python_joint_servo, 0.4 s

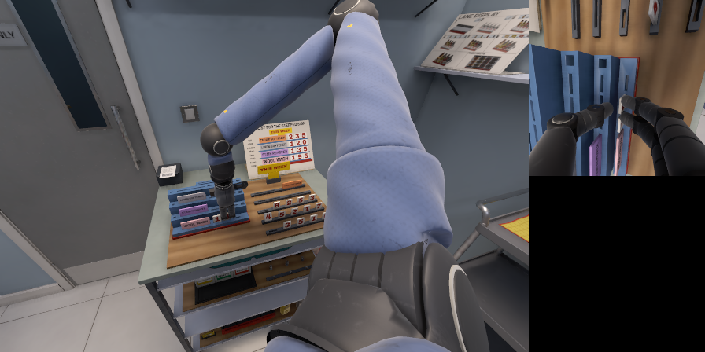R joints -38 128 21 133 -56 -13 8, 610 -455 950, 28 -19 -94, -78 53 -33, 11, tips 0 -17 176, 15 16 178, -15 16 178. Torso joints 681. Base. Head -51 33. Camera 111 -77 1516, 52 -65 -56, -78 -62 0
arm.servo_j([-0.667, 2.229, 0.361, 2.313, -0.986, -0.230, 0.142])
arm.gripper.move(0.011)
arm.move_thumb(0.000, -0.017, 0.176)
arm.move_index(0.015, 0.016, 0.178)
arm.move_middle(-0.015, 0.016, 0.178)
torso.move(0.681)
base.move(0.000, 0.000, 0.000)
head.move(-0.897, 0.582)

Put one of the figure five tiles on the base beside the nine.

arm.servo_j([-0.481, 2.088, 0.259, 2.333, -1.068, -0.117, 0.014])
arm.gripper.move(0.014)
arm.move_thumb(0.000, -0.019, 0.176)
arm.move_index(0.015, 0.017, 0.178)
arm.move_middle(-0.015, 0.017, 0.178)
